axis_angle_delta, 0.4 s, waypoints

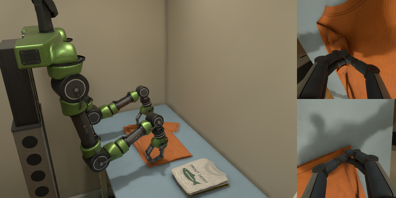R 445 -138 832, -40 0 -92, -90 18 40, 0, tips 0 -6 141, 12 5 143, -12 6 144. L 506 211 853, -41 0 -91, 86 -34 -38, 0, tips 0 4 141, 12 -5 144, -12 -6 144. Base. Camera 37 -1225 1693, 32 86 -39, 93 -36 -3

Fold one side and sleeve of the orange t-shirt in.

right position: 0.4 -0.1 -0.2; rotation: 0.51 0.86 -0.03 0.6; thumb: 0.0 1.7 -0.9; index: 0.0 -1.3 -0.6; middle: 0.0 -1.5 -0.7
left position: 1.3 0.1 -1.3; rotation: 0.40 0.92 0.03 1.0; thumb: 0.0 -1.7 -1.0; index: 0.0 1.5 -0.8; middle: 0.0 1.5 -0.7
base: 0.0 0.0 0.0
